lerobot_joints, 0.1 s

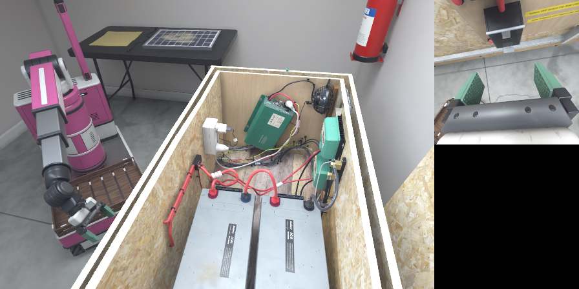R joints 5 81 139 132 34 -57 -63, 823 10 302, 47 43 -77, 70 -71 3, 94. Camera 1542 114 1138, -68 36 -64, 50 86 -5
{"j1.pos": 5.0, "j2.pos": 81.0, "j3.pos": 139.1, "j4.pos": 131.9, "j5.pos": 34.0, "j6.pos": -57.2, "j7.pos": -63.1, "grip.pos": 100}

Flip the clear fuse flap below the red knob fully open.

{"j1.pos": 5.0, "j2.pos": 79.1, "j3.pos": 150.6, "j4.pos": 143.5, "j5.pos": 36.3, "j6.pos": -56.4, "j7.pos": -64.9, "grip.pos": 100}
